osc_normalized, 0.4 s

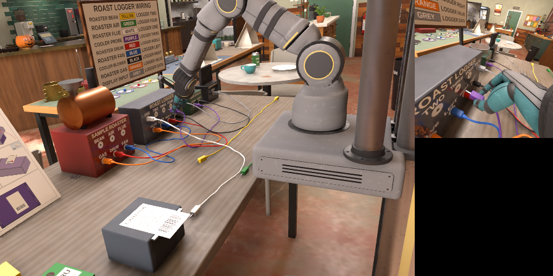R 599 -169 97, 57 1 -82, 1 -100 0, 5, tips 13 26 104, 13 49 105, 6 38 54. Base. Camera -60 822 448, 44 -82 -37, -89 -45 -8

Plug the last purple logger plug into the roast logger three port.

[0.022, -0.005, 0.003, -0.007, 0.034, 0.021, 1.00, 0.000, 0.000, 0.000, 0.000, 0.000, 0.000, 0.000, 0.000, 0.000, 0.000, 0.000, 0.000]
